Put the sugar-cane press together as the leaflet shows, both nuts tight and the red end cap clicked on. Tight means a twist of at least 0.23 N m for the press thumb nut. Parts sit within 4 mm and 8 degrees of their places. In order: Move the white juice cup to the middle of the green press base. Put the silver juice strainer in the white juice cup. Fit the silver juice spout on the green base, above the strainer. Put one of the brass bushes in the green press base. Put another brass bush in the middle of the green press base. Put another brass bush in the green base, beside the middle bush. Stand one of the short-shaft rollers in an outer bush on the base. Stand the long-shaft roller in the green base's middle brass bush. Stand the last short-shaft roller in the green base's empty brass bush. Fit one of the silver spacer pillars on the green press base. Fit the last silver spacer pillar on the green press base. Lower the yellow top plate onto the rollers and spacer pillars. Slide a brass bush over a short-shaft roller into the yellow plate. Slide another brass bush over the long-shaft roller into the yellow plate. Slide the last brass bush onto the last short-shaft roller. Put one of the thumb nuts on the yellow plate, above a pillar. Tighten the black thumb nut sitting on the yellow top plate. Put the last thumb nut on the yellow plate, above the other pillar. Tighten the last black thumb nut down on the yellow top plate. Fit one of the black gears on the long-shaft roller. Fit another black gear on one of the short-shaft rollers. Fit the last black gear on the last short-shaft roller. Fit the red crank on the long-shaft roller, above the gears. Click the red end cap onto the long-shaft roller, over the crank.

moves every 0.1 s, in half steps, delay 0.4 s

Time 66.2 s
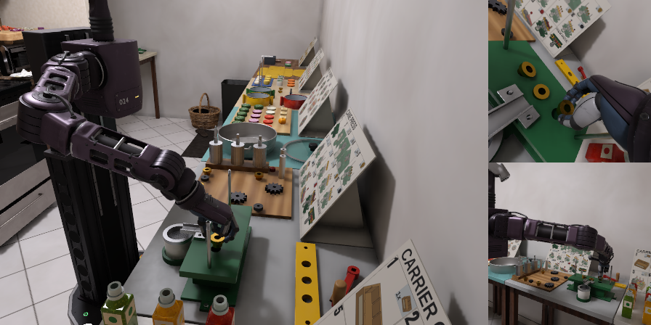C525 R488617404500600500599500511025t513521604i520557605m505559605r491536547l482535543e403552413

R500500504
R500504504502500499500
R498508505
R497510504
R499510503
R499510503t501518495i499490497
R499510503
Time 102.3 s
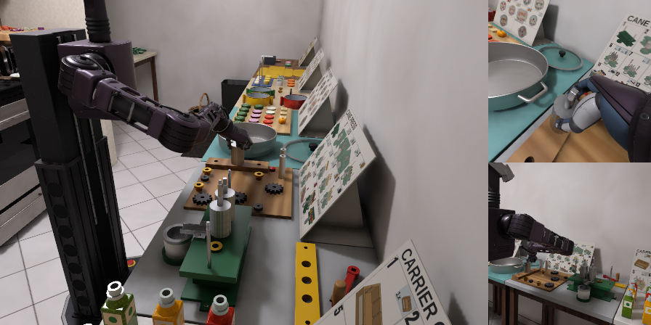C525 R498621541496591542599499511042t513511605i520565605m505566605r492534551l483533546e462574454

R467412482t505537488r500501498l500501499e505448472
R458402457500498500500e495436446
R454398432500496500500e479428422
R459404411500494500500e461432410
R465410401500494500500e444434405
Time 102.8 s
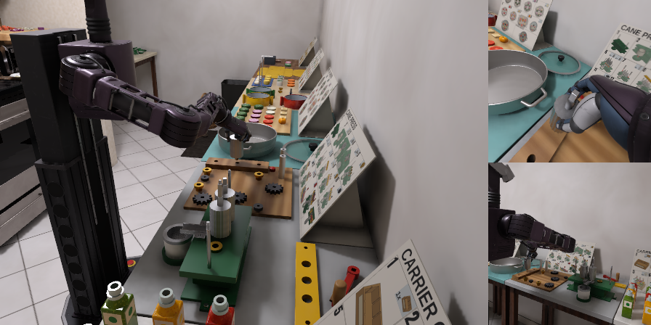C525 R495608539496591542599499511042t511511605i521565605m506567606r492534549l482533544e463568451

R469418396498494501500r499501499l500501499e429438402
R471422392498494501500e414444404
R474426388500494500500
R476430387501492502500
R480434383500492500500
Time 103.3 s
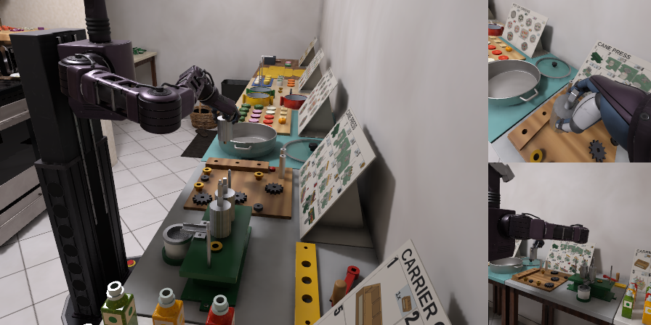C525 R486585516494591542599499515042t512511605i521565605m506567606r492535547l482534543e452551428

R483440381500492500500
R484444378500492500500
R486448377500494500500
R488454373500494500500t506537488i497482496r500501500
R491462370500492500500
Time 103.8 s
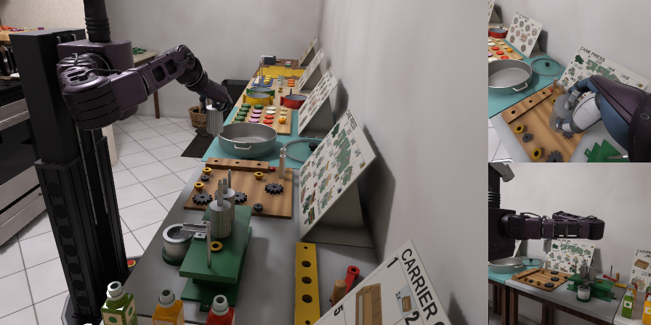C525 R481570489492591541598499521042t512511605i521565605m506567606r491536547l482535542e430544411

R493470369500492500500
R496476367500494500500
R499488365498494501500
R503500367498494501500
R508520372500494500500
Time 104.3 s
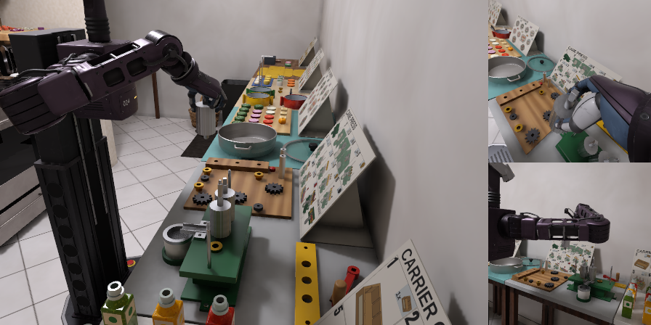C525 R478558453489590541596499528042t514511605i519565605m505566606r491536547l482535542e404543402

R512542379500494500500
R518568393t502537488
R524588413497496499500
R528608440497496499500
R529616465e540518505
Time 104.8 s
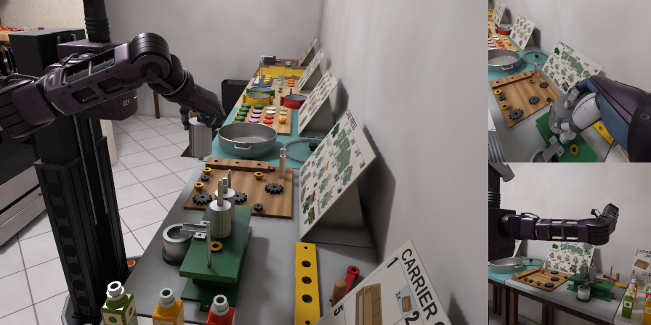C525 R480562419486590541594499533042t515511605i519565605m505566606r491536547l482535542e403545402

R519612485e528520505
R508596493497500499500e515522506
R500574500
R498544501
R497518502t502537488
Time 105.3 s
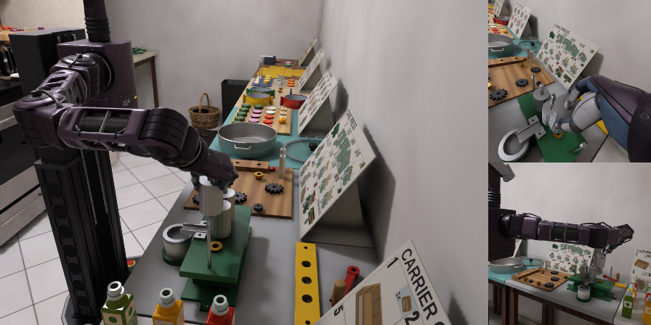C525 R487589404485590540593500536042t514511605i519565605m505566606r491536547l482535542e411550404

R497502504
hold
hold
hold
hold
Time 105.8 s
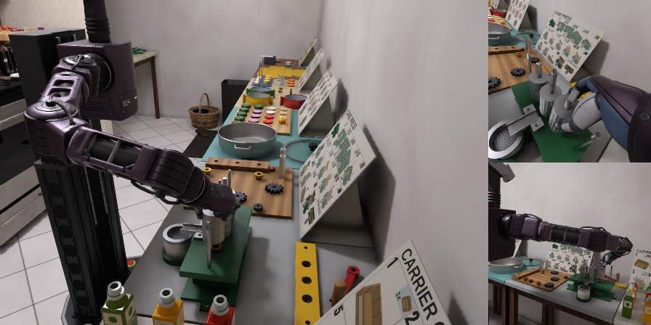C525 R487601404485591540593500536042t513511605i519565605m505566606r491536547l482535542e413554404

hold
R497494504
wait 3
R499496503499500498500
R500500504495498496500
R501502506494498497500
R500506504
R499508503
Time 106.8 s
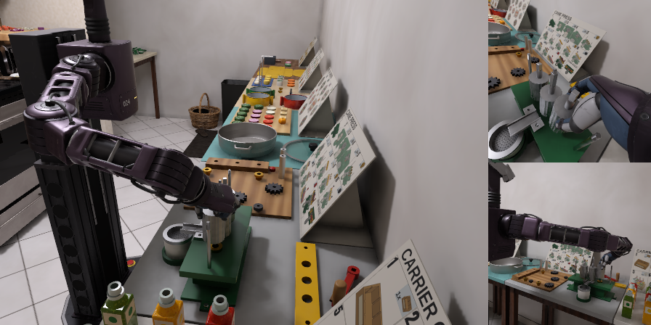C525 R487601404485591540593500536042t513511605i519565605m505566606r491536547l482535542e412554404

R499508503
R497506504
R497506504
R497506502
R499506503
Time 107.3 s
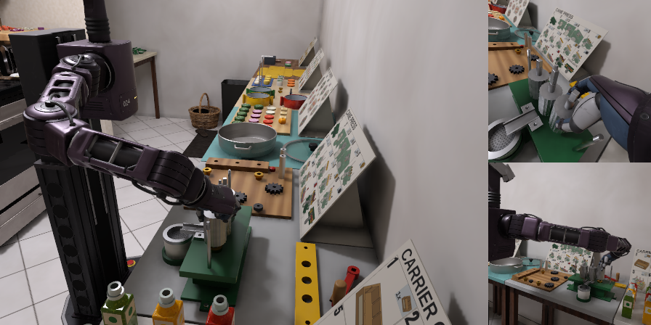C525 R487603404486592537593499537042t513511605i519565605m505566606r491536547l482535542e412555404

R499506503
hold
hold
Rt502535489i499484497m500481494
R497498502t500518497i500492499m500491498
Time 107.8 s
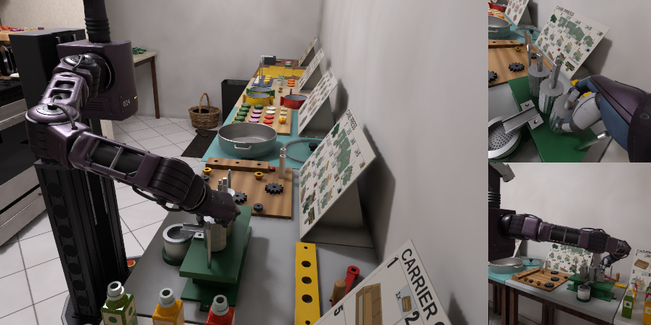C525 R487606404486592537593499537042t513511605i519565605m505566606r491536547l482535542e413556404

R497496504t500499500i500501500m500500501
Rt500498500i499502500m500502500
Rt501496500i499504500m500504500
R498498501t501490499i500510500m500510499r500499502l500499502
Rt501493500i500510500m500509499r500499503l500498504
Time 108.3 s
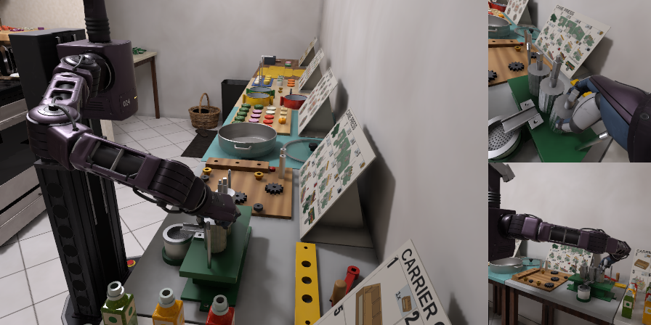C525 R487607404486592537593499537043t512511605i520566605m505567606r491536547l482535542e413556404

Rt500497500i501504500m500503499r500498506l500499503
Rt500502500l501499505
Rr500500503
Ri500499500r500500502l501499503
Rr500500502
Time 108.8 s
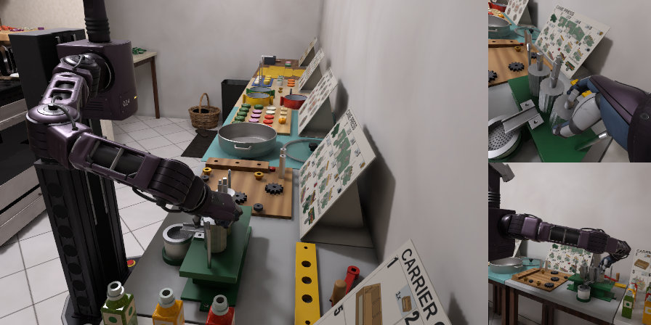C525 R487607404487592537593499537063t513501604i519577605m505577605r491535550l481534545e413556404

Rl500500501
hold
Rr500500501
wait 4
R501500502
hold
hold
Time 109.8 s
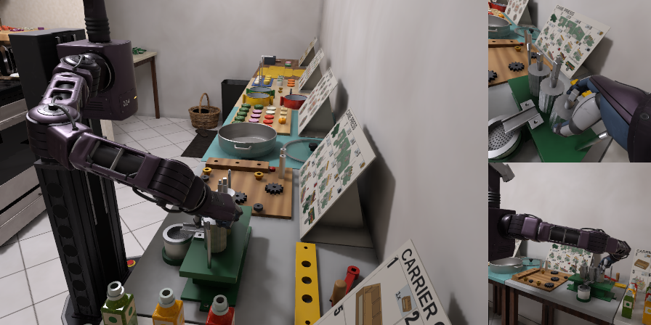C525 R487607404486592537593499537058t513504604i520575605m505575605r491534555l482533550e413556404

hold
R497476504
R498448505
R503416514497500499500
R511398531495500498500
R524404560495500498500
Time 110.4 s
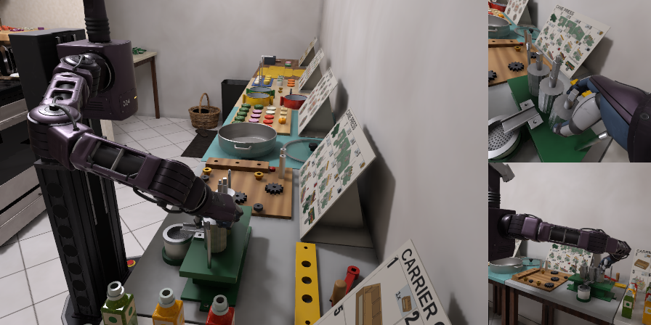C525 R487607404486592537593499537058t513504604i520575605m505575605r491534555l482533550e413556404

R536424588494500497500t500507500i500495500m500494500
R547450607492500498500t500504500i500499500m500498500e523480503
R550472617491500496500t500515499i499493500m500493499r500500499l500500499e533484506
R552490620491500496500t500505500i500495500m500495500r500499500l501500500e546490513
R552502620491500496500t500504500e555494520
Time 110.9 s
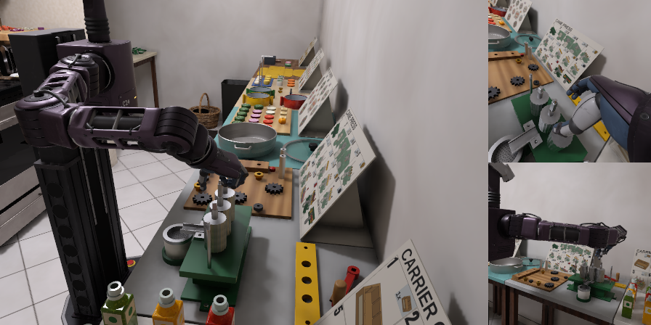C525 R492583415488594533593499536056t513505604i520574605m505574605r491534555l482533550e412549404

R552510620488500495500t500500501i500495500m500496501r500500501l500500501e564494524
R550516621488500495500t500509499i500495500m500496500r500500499l500500499e570498530
R549522619488500495500t501523494i499489498m500490497r500500498l500500498e571498536
R549528619488500495500t500506499i500496499m500496499r500500499l501500500e578498545
R551532618487500493500t500492501i500502500m500502501r500500501l500500501e581502553
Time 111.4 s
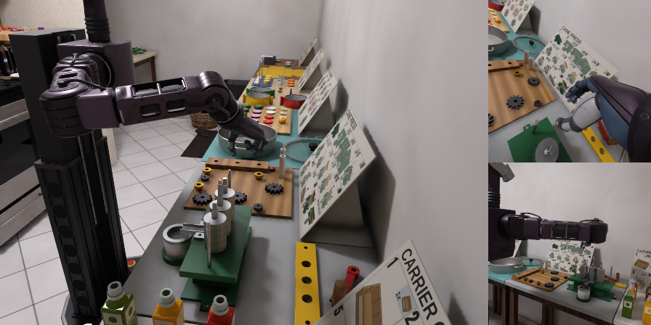C525 R504581443490596525593500536040t513514604i520567605m505567605r492533555l483533550e421546406

R550534617487500493500i501505501e581506562
R549538615490500494500m500503501e579508570
R549542615490500494500e577510580
R548546613488500495500
R547548611488500495500
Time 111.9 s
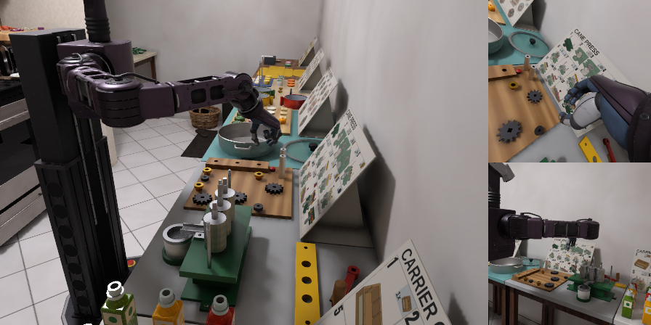C525 R517588473494599514593500537028t513521604i519561605m505562605r492533555l482533550e441545418

R546552610491500496500
R544554606493500495500
R538556591494502497500
R531552572e524526587
R520542548496500497500
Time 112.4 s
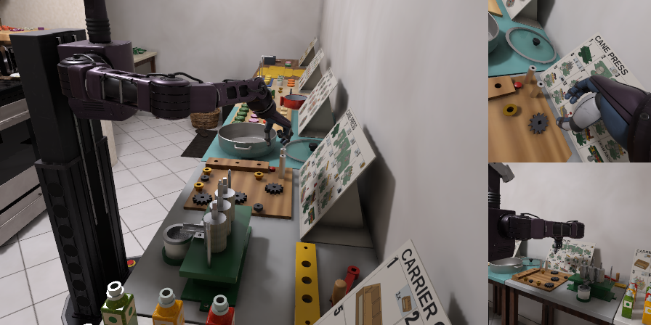C525 R531601505498600504593500537036t513515604i520563605m505564605r492533556l482533550e464550446

R512532525
R504518507
R500506500
hold
hold
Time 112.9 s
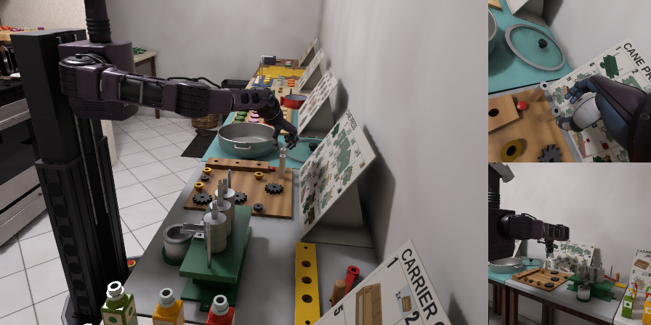C525 R538613522500600500593500537036t513515604i520563605m505564605r492533556l482533550e470557466

hold
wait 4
R498512501
R497526502
R497532502
R497530502
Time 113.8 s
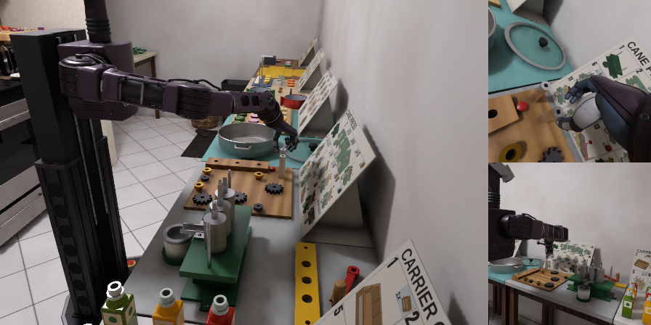C525 R538614522500600500593500537036t513515604i520563605m505564605r492533556l482533550e470557466

R497528502
R497524502
R497518504
R499510503t500506500i500494500m500494500
R498506501t500512500i500488500m500488500
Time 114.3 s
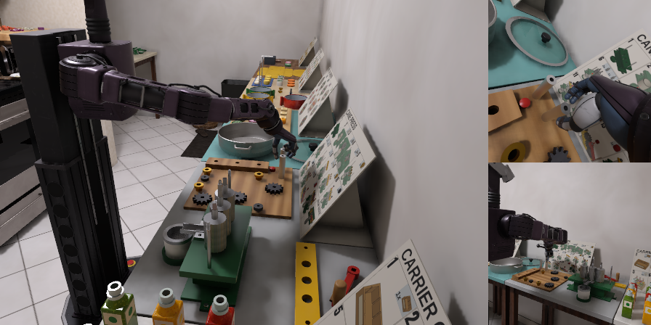C525 R538620522500600500593500537036t513515604i520563605m505564605r492533556l482533550e469561467

Ri500488500m500488500
R498500501t500504500i500497500m500497500
Rt500505499i499498499m500498499r500500499
Rt501512496i499495498m500496497r500500498l500500498
Rt501516494i499492497m500492496r500500497l501500498
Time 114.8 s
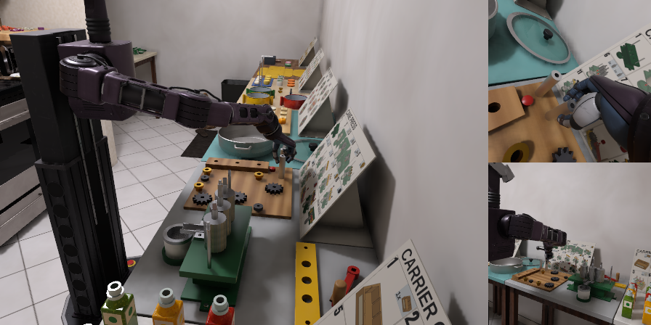C525 R538624522500600500593500537020t513523604i520555606m505556606r492533556l482533550e469564468

hold
Rt501515495i498491497m499491497r500500498l501501498
Rr500500498
Rr500500498l500500498
R498496501r500500498l500500498
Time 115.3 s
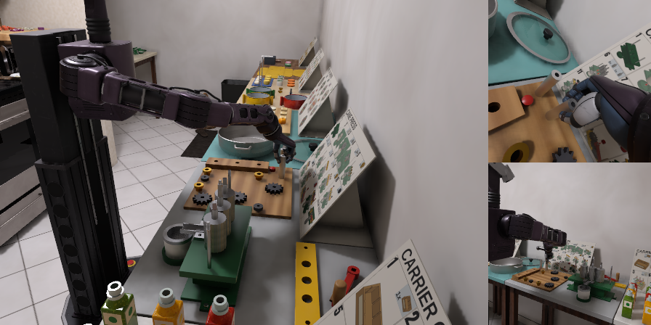C525 R538624522500600500593500537014t513527604i520553605m505553605r492533553l482533548e469564468

R498476501
R497452499m501493497r500500498l500500498
R489424485500498500500
R478408469500496500500e494442441
R464406444500494500500r500501499l500501499e483438418
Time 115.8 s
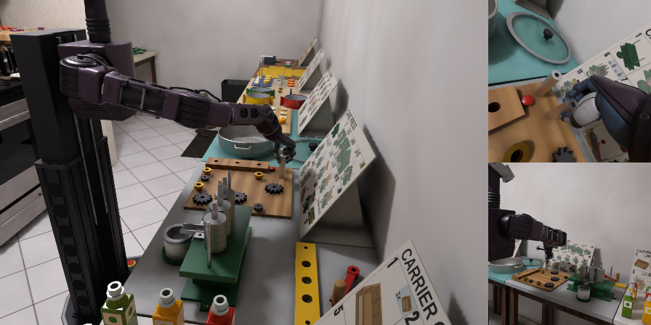C525 R538623522500600500593500537014t513526604i520553605m504552605r492533550l482534545e469563467

R453414425500494500500e470444402
R445426414501492502500e457456396
R441434407501490502500
R440440405499488503500i499492498r500501499l500501499
R439444404499488503500
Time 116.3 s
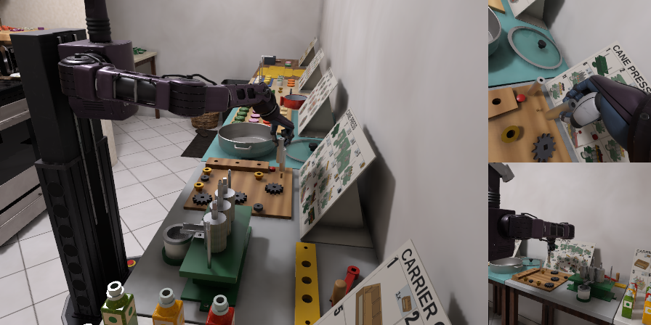C525 R532602511501600500592499540014t513526604i520553605m505553605r492534548l482534543e466550451

R438450402499488503500
R437452400500488500500e418480420
R437456400500488500500r499501499e413482427
R436458398499488503500
R436464398499490503500
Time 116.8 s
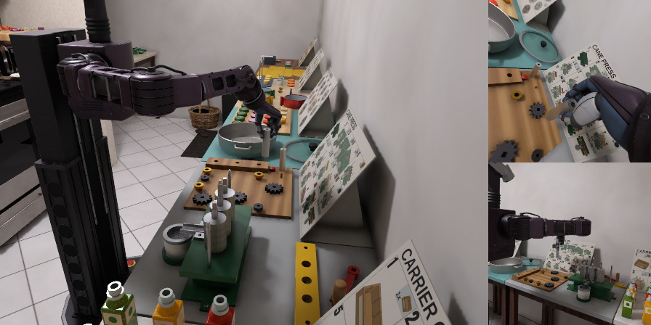C525 R517586486500600500587500549014t513526604i520553605m505552605r492535547l482535542e450543425

R437468400501492502500
R443476411500494500500
R450484423498494501500
R466496448
R480506468
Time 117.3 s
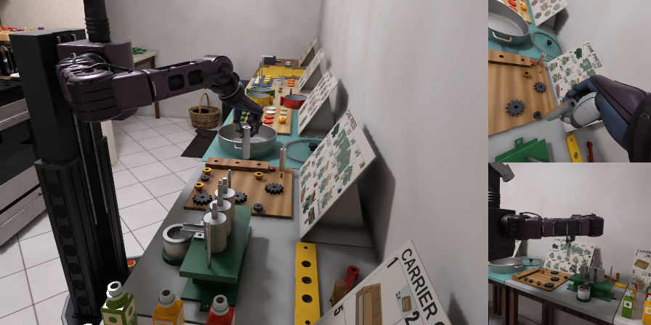C525 R503577461501600500583499556014t513526604i520553605m505552605r491536547l482535542e432541412

hold
R496502497
hold
hold
hold
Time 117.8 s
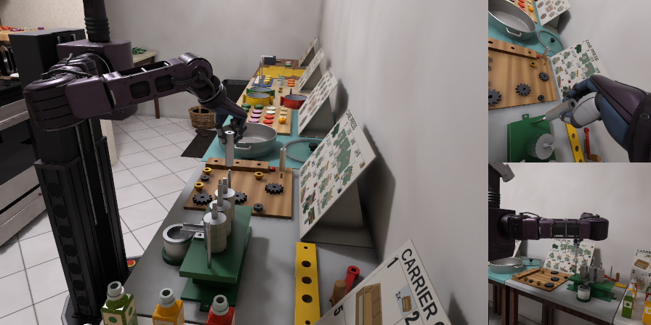C525 R493576446501600500581500559014t513526604i520553605m505552605r491536547l482535542e416542405

hold
hold
R502498503
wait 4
R499504503502500499500
R499508503503500498500
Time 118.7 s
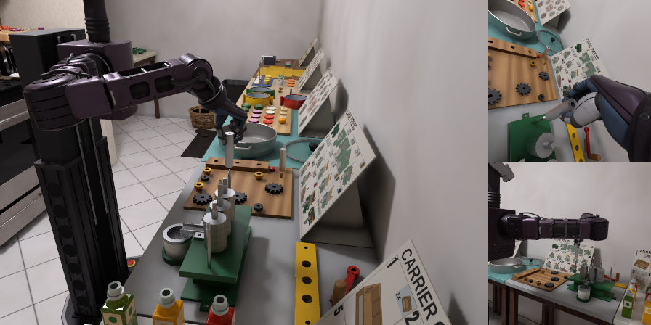C525 R494576446500600500581500559014t513526604i520553605m505552605r491536547l482535542e416542405

R498510501503500498500
R500510500503500498500
R501510502
R499510503502500499500
R499512503
R499512503
R499508503
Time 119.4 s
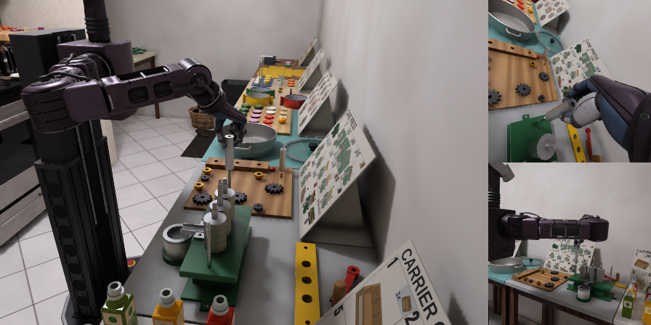C525 R494578446501600502581498559014t513526604i520553605m505552605r491536547l482535542e415544404

hold
hold
hold
R499520503
R499544503
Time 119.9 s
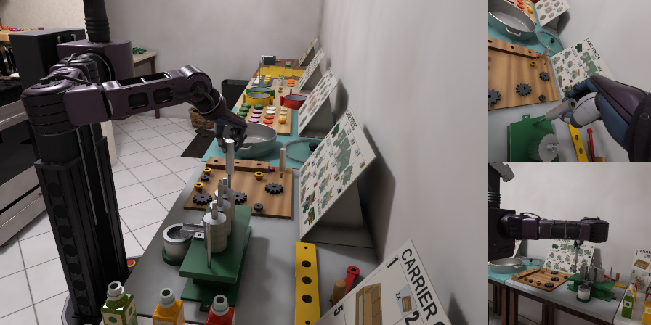C525 R494581446502600503581497559014t513526604i520553605m505552605r491536547l482535542e415545404

R498566501e496514497
R498576501e497516499
R499570503e500516500
R499566503
R499554503
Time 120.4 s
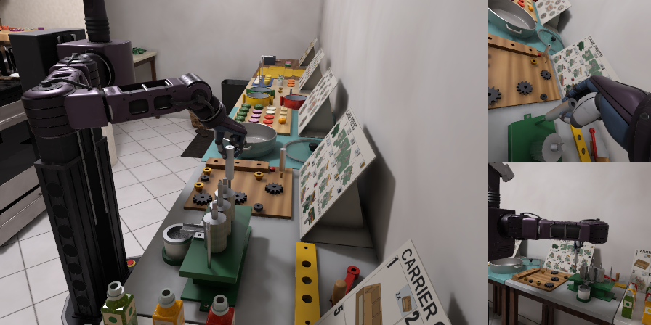C525 R494587446502600503581497559014t513526604i520553605m505552605r491536547l482535542e414546404

R499544503
R499528503
R497518504
R499508503
R499502503
